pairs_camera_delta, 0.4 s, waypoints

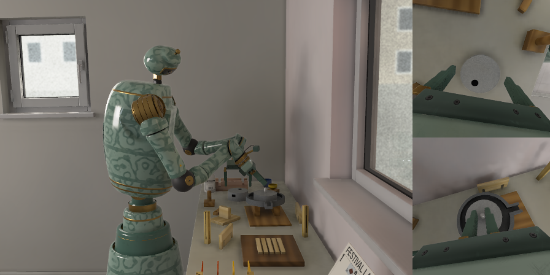R 253 196 1823, 70 71 2, -10 13 -99, 17. L 159 233 2070, 0 100 -4, -99 0 11, 110. Base. Camera 597, -2 -99 -14

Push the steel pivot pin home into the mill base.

R: position x=+4 y=+0 z=+0 rotation rx=+0.4 ry=-4.3 rz=+16.3 grip=-17 | L: position x=+0 y=+0 z=+0 rotation rx=+0.0 ry=-0.1 rz=+0.0 | base forward=+0 left=+0 turn_left=+0.0
